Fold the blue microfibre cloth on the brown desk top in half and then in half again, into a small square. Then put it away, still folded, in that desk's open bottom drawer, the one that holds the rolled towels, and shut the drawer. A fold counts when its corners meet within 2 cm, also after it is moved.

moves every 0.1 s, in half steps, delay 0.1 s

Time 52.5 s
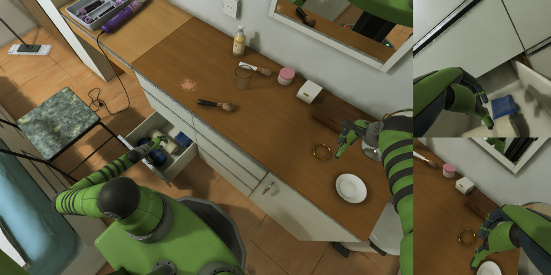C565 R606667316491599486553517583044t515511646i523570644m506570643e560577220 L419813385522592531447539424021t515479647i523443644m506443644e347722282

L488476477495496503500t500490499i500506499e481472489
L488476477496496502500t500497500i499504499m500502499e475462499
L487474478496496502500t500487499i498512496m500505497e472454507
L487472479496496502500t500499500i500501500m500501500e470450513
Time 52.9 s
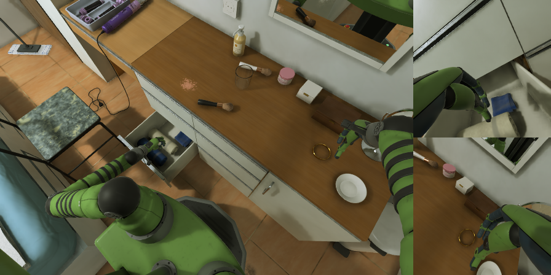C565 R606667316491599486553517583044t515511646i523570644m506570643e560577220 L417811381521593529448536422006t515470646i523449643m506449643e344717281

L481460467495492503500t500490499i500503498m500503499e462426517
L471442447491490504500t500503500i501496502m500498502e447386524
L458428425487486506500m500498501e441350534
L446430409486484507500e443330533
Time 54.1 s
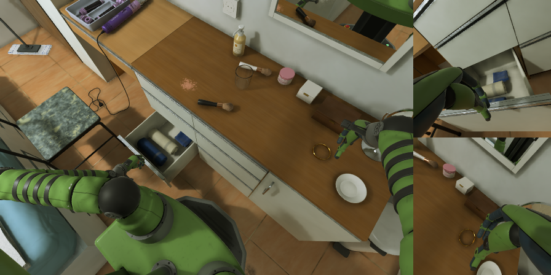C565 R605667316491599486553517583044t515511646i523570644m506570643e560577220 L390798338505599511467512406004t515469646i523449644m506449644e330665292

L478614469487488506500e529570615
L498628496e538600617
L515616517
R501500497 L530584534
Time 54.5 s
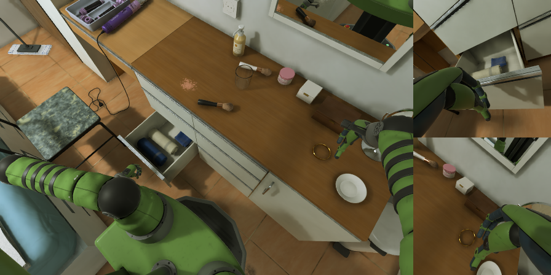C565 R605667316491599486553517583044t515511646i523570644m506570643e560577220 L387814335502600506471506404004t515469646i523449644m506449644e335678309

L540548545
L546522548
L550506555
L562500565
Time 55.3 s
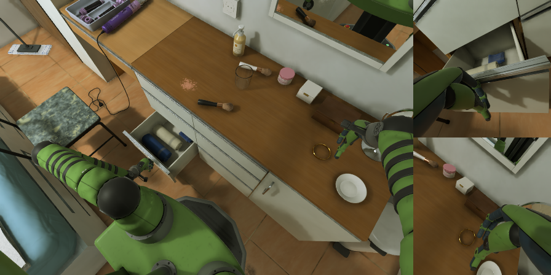C565 R605667316491599486553517583044t515511646i523570644m506570643e560577220 L403823352502600506472507404002t515469646i523450644m506453642e346688327

L592496599m501493502e569510593
L592496599m501493502e572508591
L592496599i500499500m501492502e575506588
L590494600e579502586
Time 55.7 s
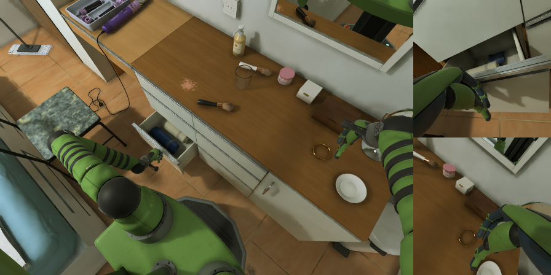C565 R605667316491599486553517583044t515511646i523570644m506570643e560577220 L416823367502600506473506404004t515469646i524449644m506451643e355690340

L590494600m500492502e580502581
L590494600i500501500e583500577
L588494595e582500571
L580494589e579498564
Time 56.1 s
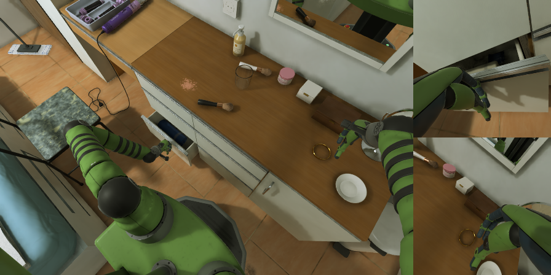C565 R605667316491599486553517583044t515511646i523570644m506570643e560577220 L429824382502600506472506404004t515469646i523449644m506450644e367691351

L568494578e569498553
L554492563m501493501e556496541
L538492544e538496528
L523492529
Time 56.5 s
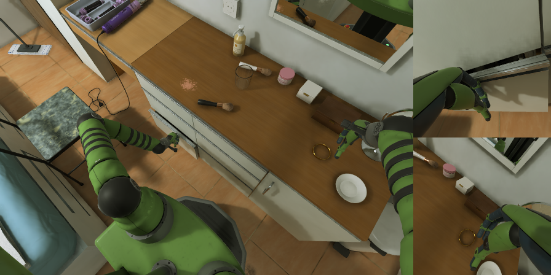C565 R605667316491599486553517583044t515511646i523570644m506570643e560577220 L439824393502600505472506404005t515469646i523449644m506449644e376692357

hold
L507492510
Lm500495502
hold
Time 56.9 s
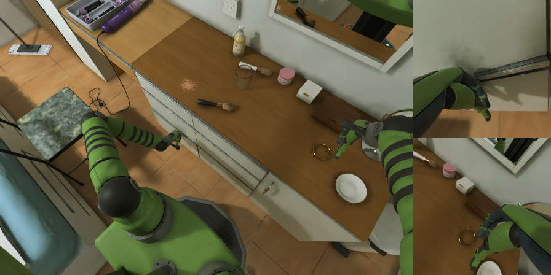C565 R605667316491599486553517583044t515511646i523570644m506570643e560577220 L441824395502600505472506404005t515469646i523449644m506448644e377692358

hold
Lm501495501
L504492509
L506492508
L507492510m501495501
L507492510
L507492510
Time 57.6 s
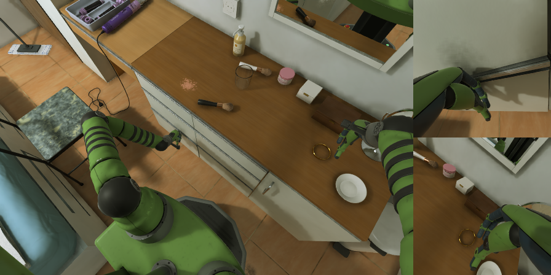C565 R605667316491599486553517583044t515511646i523570644m506570643e560577220 L441824395502600505472506404005t515469646i523449644m506449644e377692358

L509492509
L509492509
L509492509
L507492510
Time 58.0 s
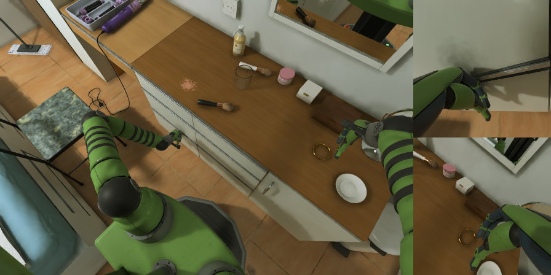C565 R605667316491599486553517583044t515511646i523570644m506570643e560577220 L442824396502600505473506404005t515469646i523449644m506449644e378692359

L507492510m500495502
L507492510
L507494510
L507494510
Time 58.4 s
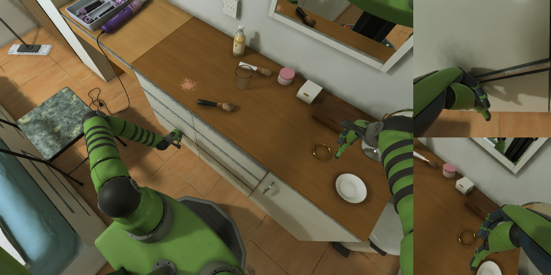C565 R605667316491599486553517583044t515511646i523570644m506570643e560577220 L442824396502600506472506404004t515469646i523449644m506450644e378692359

L508494512m500494501
L508494512
L500498500500500500500m501492502
L498496501498502501500i500499500m501491502
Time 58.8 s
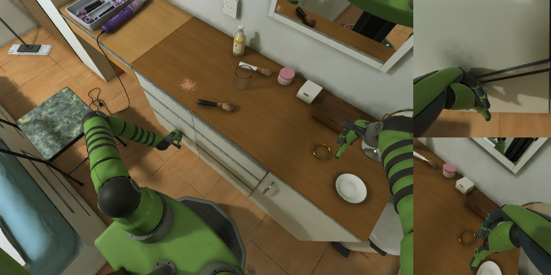C565 R605667316491599486553517583044t515511646i523570644m506570643e560577220 L443824396503600506473507404003t515469646i523450644m506452643e378692359

hold
L501494502
L502494504499502503500
hold
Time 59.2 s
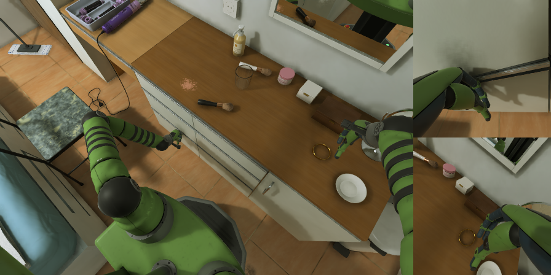C565 R606667316491599486553517583044t515511646i523570644m506570643e560577220 L442824396503600506473506404005t515469646i523449644m506448644e378692359

Lt500501500i500499500m501493501
L492490493t500507500i500494500m501487501
L474486475t500513500i500488500m501480500
L454478452t500517500i500484500m500478499
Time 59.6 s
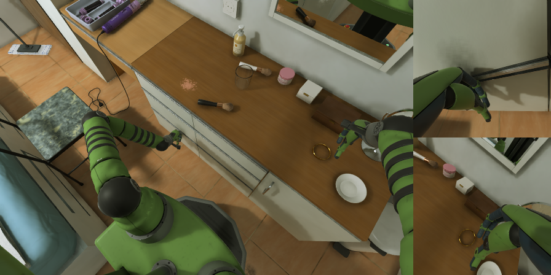C565 R605667316491599486553517583044t515511646i523570644m506570643e560577220 L441824395502600506472506404018t515475646i523443644m507439644e377692358

L434470430t500517500i500484500m500475498e435468463
L425466417498502501500m499492500e423462453
L424460415m500502501e423460449
L434458426m500508501e435460454
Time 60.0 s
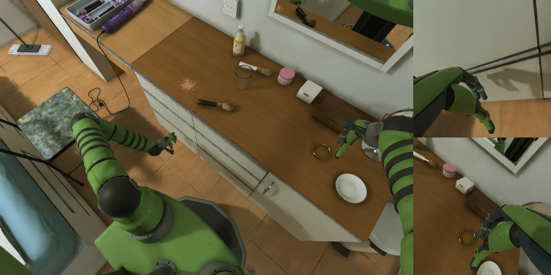C565 R605667316491599486553517583044t515511646i523570644m506570643e560577220 L430819383502600506471506404052t515491646i523427644m506421643e366686352

L448464441e448464463
L464474460
L480484479
hold
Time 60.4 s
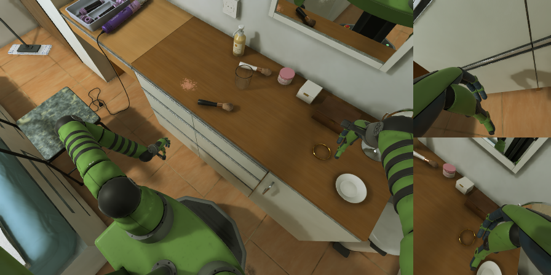C565 R605667316491599486553517583044t515511646i523570644m506570643e560577220 L423814376502600505471506404050t515491646i523427644m506426644e359682347

hold
hold
hold
hold
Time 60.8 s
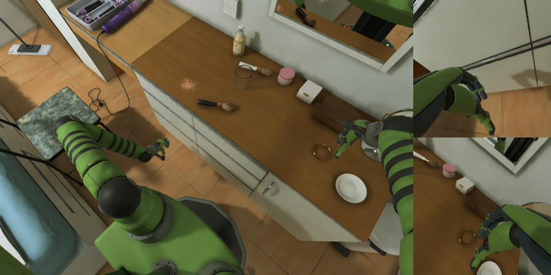C565 R605667316491599486553517583044t515511646i523570644m506570643e560577220 L423814375502600505471505404050t515491646i523427644m506426644e359681347

hold
hold
hold
hold
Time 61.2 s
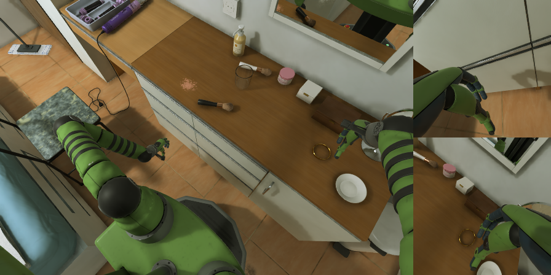C565 R605667316491599486553517583044t515511646i523570644m506570643e560577220 L423814375501600505471505404050t515491646i523427644m506426644e359681347

done
